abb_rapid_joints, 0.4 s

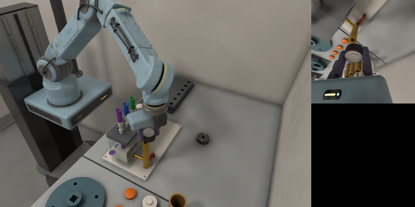R joints -5 42 -33 78 1 79 -18, 636 -135 995, 0 0 -100, 56 83 0, 40. Torso joints 491. Camera 856 -538 1464, -38 69 -62, 88 48 0
MoveAbsJ [-5.3,42.2,-32.9,77.6,1.1,78.9,-18.4], vmax, fine, tool0;
g_MoveTo 39.9;
Set_torso [490.8];

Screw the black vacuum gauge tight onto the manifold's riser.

MoveAbsJ [-6.2,40.9,-33.8,81.3,2.4,76.6,-15.7], vmax, fine, tool0;
g_MoveTo 30.4;
